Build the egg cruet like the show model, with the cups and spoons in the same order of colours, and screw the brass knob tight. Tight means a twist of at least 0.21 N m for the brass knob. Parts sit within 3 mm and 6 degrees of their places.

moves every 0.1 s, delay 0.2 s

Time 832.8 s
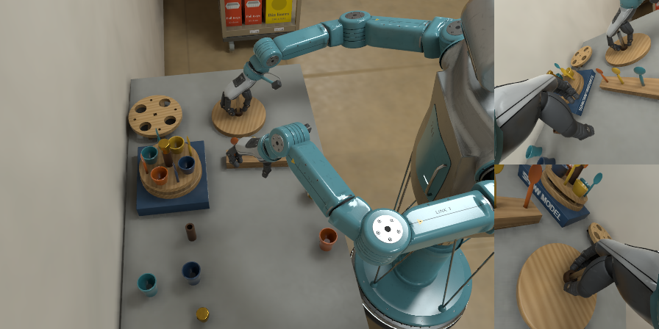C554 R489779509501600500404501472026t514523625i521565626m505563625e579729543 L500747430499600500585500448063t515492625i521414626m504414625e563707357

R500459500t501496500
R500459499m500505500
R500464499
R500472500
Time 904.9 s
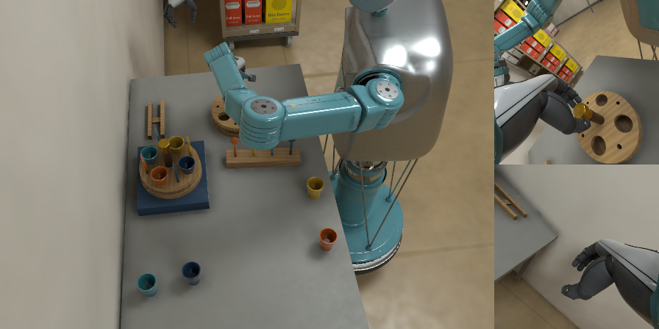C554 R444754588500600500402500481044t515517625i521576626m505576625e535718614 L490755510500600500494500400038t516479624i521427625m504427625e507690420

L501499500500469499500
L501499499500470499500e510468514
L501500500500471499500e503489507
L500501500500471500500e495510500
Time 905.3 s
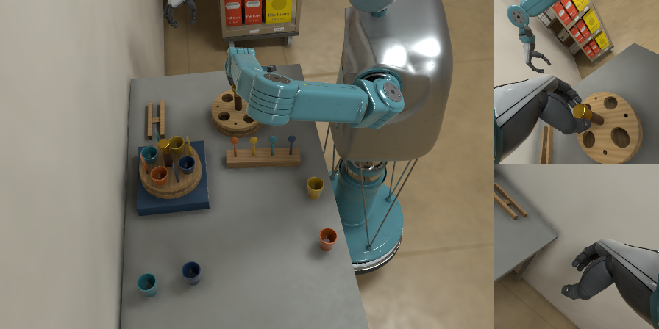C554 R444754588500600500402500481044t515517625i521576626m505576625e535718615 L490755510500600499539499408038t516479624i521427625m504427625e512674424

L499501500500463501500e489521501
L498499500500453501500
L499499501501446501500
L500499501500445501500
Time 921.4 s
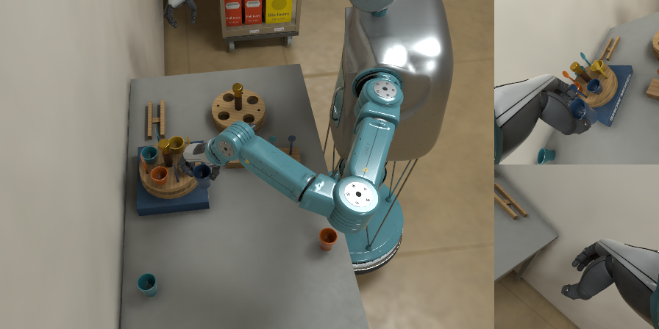C554 R444755588501600500402501481044t515517625i521576626m505576625e535718615 L469744430500600500594500466039t515480624i521427626m504426625e547703376

L507478551501490500500
L507478551501490500500
L506480551500491500500e463476532
L506482552500491500500e463473539
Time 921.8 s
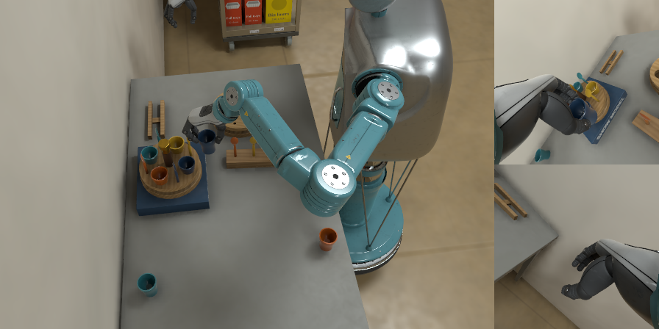C554 R444755588501600500402501481044t515517625i521576626m505576625e535718615 L472734451500600500598500480039t515480624i521427626m504426625e532696385

L506483552500490500500e465474543
L507486553500490500500e467477547
L507489554500490500500e470478553
L507493554501490500500e474482556
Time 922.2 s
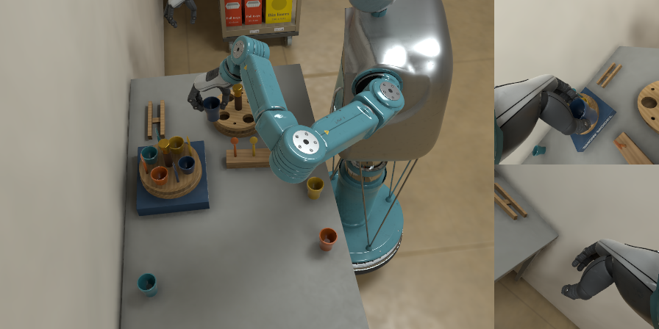C554 R444754588500600500402500481044t515517625i521576626m505576625e535718615 L475727473500600500600500494039t515480624i521427626m504426625e518686403

L507498554501490500500e478486558
L507506554500492500500e482490558
L506514552500496500500e486496555
L506524547500498500500
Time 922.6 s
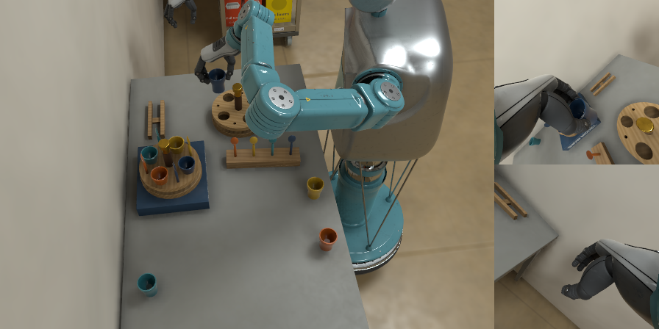C554 R444755588501600500402501481044t515517625i521576626m505576625e535718615 L478725495500600500600500509039t515480624i521427626m504426625e509679427

L505533541
L504541533
L503547525
L502549517
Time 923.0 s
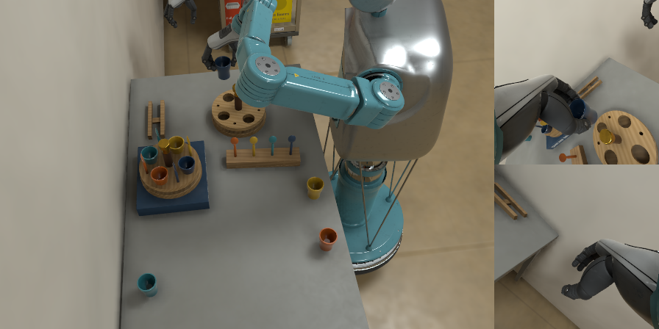C554 R444755588501600500402501481044t515517625i521576626m505576625e535718615 L481736514500600500599500512039t515480624i521427626m504426625e504684445

L501545511e495522513
L501539505e497517510
L501532502
L500522501
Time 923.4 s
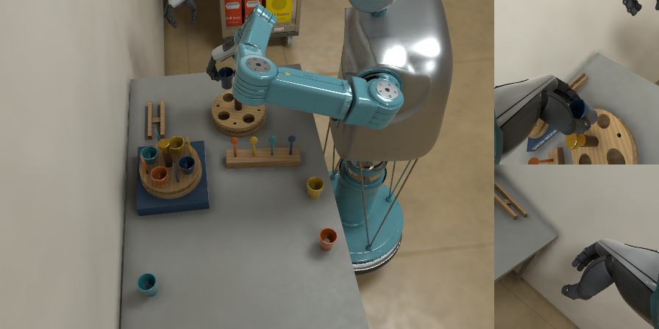C554 R444755588500600500402501481044t515517625i521576626m505576625e535718615 L482755521500600500599500511039t515480624i521427626m504426625e502694452

L500510500
L500502500t499493499i500505499m500503499
hold
hold
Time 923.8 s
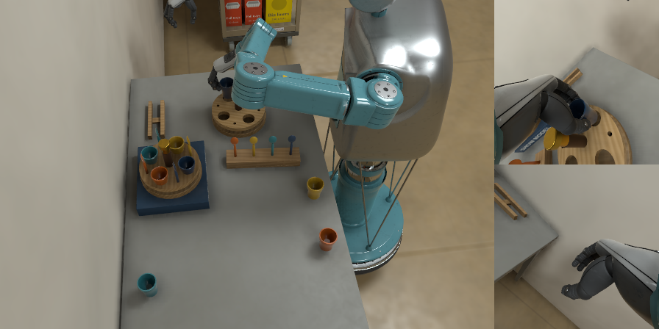C554 R444755588501600500402501481044t515517625i521576626m505576625e535718615 L482763521500600500599500511039t515480624i521427626m504426625e501697453

L501501501499500501500
L501503501498500502500
L501505501498500502500
L500507500
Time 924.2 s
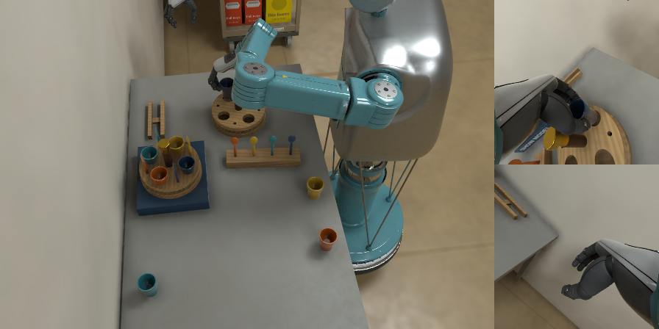C554 R444755588501600500402500481044t515517625i521576626m505576625e535718615 L482764522499600499599501511039t514480624i521427625m504426625e502697454

L500508500
L500509500
L500510500
L500512500
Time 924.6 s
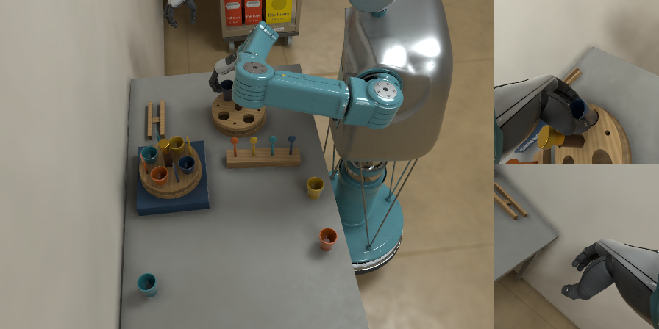C554 R444755588501600500402501481044t515517625i521576626m505576625e535718615 L482767522498600498599503511039t514480624i521427625m504426625e501699455

L500512500t501493499
L500511500
hold
L500502500
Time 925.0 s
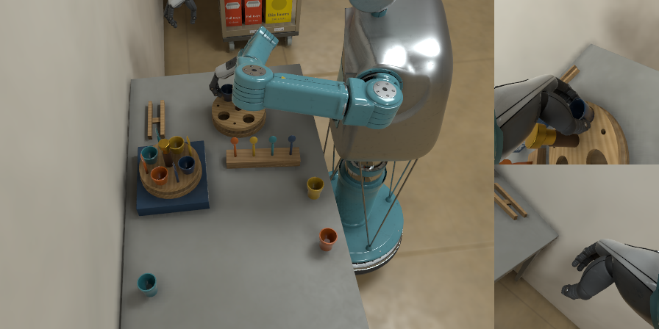C554 R444755588501600500402500481044t515517625i521576626m505576625e535718615 L482772522498600498599503512039t514480624i521427625m504426625e501702456

hold
hold
L500501500t501496500i500502500m500501500
Lt501500500i500501500m500501500
L500502500t500501500i500499500m500499500
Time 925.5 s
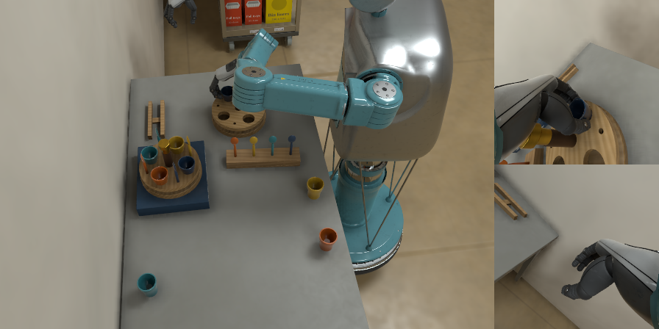C554 R444755588500600500402500481044t515517625i521576626m505576625e535718615 L482773522498600498599503511039t515481624i521427625m504426625e501703456

L500500500t500502500i500498500m500498500
L501491500t500502500i500497500m500497500
L500479500t500503500i500497500m500497500e501485497
L500468499500499500500t500508500i500492500m500492500e502479496
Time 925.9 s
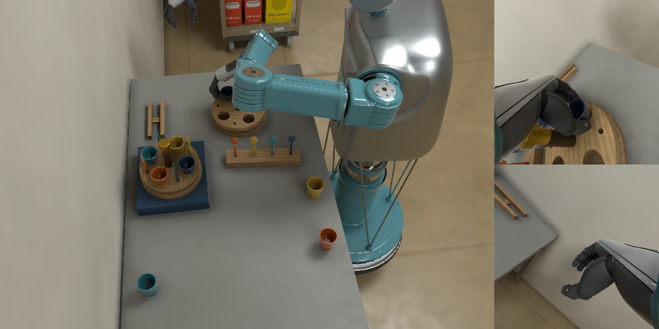C554 R444755588501600500402501481044t515517625i521576626m505576625e535718615 L482772522498600498599503511043t515483624i521425626m504424625e501702456

L500460498500497500500t500509500i500490500m500491500e503476495
L500453493500496500500e504474492
L499450487500495500500e505472487
L498452478500494499500
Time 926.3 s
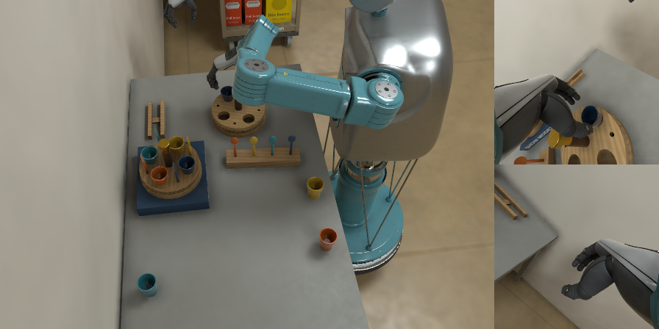C554 R444755588500600500402500481044t515517625i521576626m505576625e535718615 L482756520498600498599503515061t515491624i521415626m504415625e502693453

L498456469500494499500
L497465460500494500500
L496474454500494500500
L494484449500494499500e510493455
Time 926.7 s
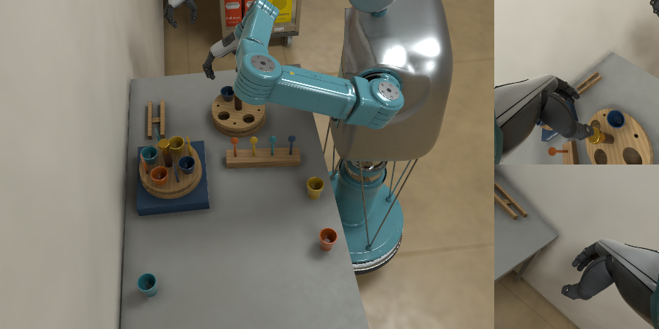C554 R444755588500600500402500481044t515517625i521576626m505576625e535718615 L481738508498600499597502523063t515492624i521414626m504414625e505683441

L492491447500494499500e512497454
L492497446499494500500e514501453
L491502446499494500500
L490506446500494499500
